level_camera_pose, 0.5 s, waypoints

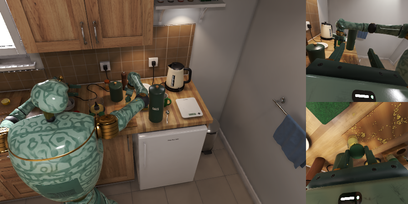R -164 1114 1278, -25 97 2, -17 -2 -99, 43. L -474 918 1127, 100 -1 3, 3 -1 -100, 70. Base. Camera 1215, 2 67 74, 100 -2 0
R459778570475597502483498401043 L381729532600499503503499400070 B500500500

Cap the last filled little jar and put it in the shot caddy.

R459780573475597504486500401033 L381729531600499503503499400070
